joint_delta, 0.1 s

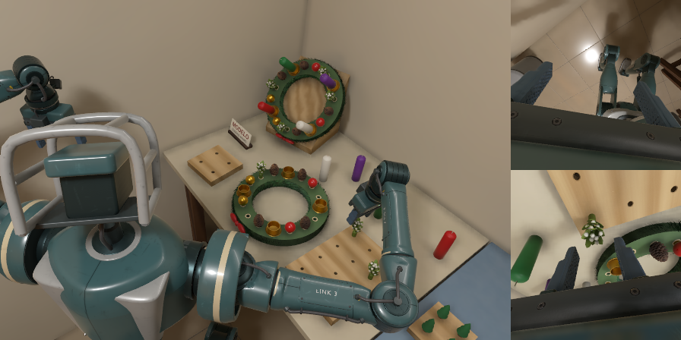R joints 95 95 -79 98 -79 95 -35, 371 -509 912, 18 16 -97, -65 76 1, 48. L joints -4 126 40 113 -43 101 -137, 302 286 1084, 0 0 -100, 0 -100 0, 110. Torso joints 253. Base. Camera -351 -334 1716, 72 12 -68, 19 -98 2

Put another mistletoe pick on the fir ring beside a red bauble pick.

R497502498501499497497500
